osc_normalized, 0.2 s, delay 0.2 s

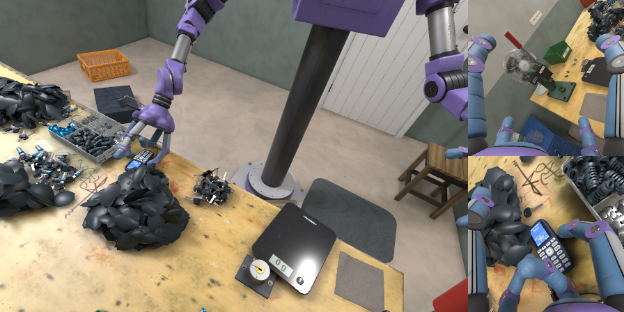R 552 -606 20, 68 -20 -71, -68 19 -71, 69, tips 0 -115 178, 40 0 179, 0 -26 114, -40 0 179. L 761 210 325, 45 -88 -12, -89 -45 0, 195, tips 0 110 179, 110 0 179, 0 -110 179, -110 0 179. Camera 1093 -328 616, -72 3 -69, -10 98 14

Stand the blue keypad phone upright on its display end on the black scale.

[0.000, 0.000, 0.000, 0.000, 0.000, 0.000, 0.29, 0.000, 0.000, 0.000, 0.003, 0.028, -0.010, 0.000, 0.000, 0.000, -0.013, 0.029, -0.005, 0.000, 0.000, 0.000, 0.000, 0.000, 0.000, -1.00, 0.000, 0.000, 0.000, 0.000, 0.000, 0.000, 0.000, 0.000, 0.000, 0.000, 0.000, 0.000]
